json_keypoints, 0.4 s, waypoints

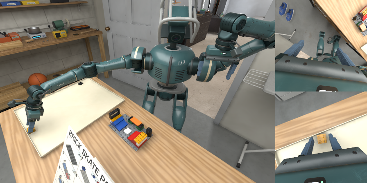R 581 -680 39, 39 -29 -87, -59 -81 0, 50. L 296 192 321, 0 0 -100, 0 -100 0, 110. Base. Camera 891 1 626, -77 -20 -60, -25 97 0
{"right": {"points": [533.5, -644.5, 143.0, 601.7, -651.5, 38.5, 560.1, -708.1, 38.7]}, "left": {"points": [295.7, 191.7, 440.8, 295.7, 126.7, 320.8, 295.6, 256.7, 320.8]}, "base": [0.0, 0.0, 0.000]}

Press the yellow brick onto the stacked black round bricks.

{"right": {"points": [533.5, -644.6, 132.6, 601.8, -651.4, 28.0, 560.2, -708.0, 28.2]}, "base": [0.2, 0.1, 0.000]}
